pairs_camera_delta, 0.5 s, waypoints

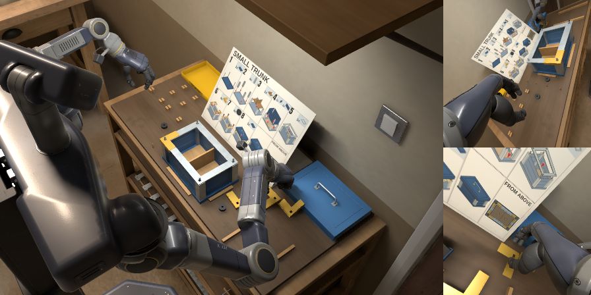R 168 130 1414, -7 69 72, 81 -39 45, 34, tips 15 22 124, 24 71 125, 6 71 125, -10 40 66, -21 39 59. L -284 -220 1513, 0 65 76, -100 -5 5, 33, tips 15 -22 124, 24 -70 125, 6 -71 125, -10 -40 66, -21 -39 60. Base. Camera 1222, 0 -65 -76

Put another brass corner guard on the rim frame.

R: position x=-3 y=+17 z=+21 rotation rx=+0.1 ry=-0.1 rz=+0.0 grip=+1 thumb thumb_x=+0 thumb_y=+0 thumb_z=+0 index index_x=-1 index_y=+1 index_z=+0 middle middle_x=+0 middle_y=+0 middle_z=+0 little little_x=+0 little_y=+0 little_z=+0 | L: position x=+0 y=+0 z=-1 grip=+1 thumb thumb_x=+0 thumb_y=+0 thumb_z=+0 index index_x=+0 index_y=+0 index_z=+0 middle middle_x=+0 middle_y=+0 middle_z=+0 ring ring_x=+0 ring_y=+0 ring_z=+0 little little_x=+0 little_y=+0 little_z=+0
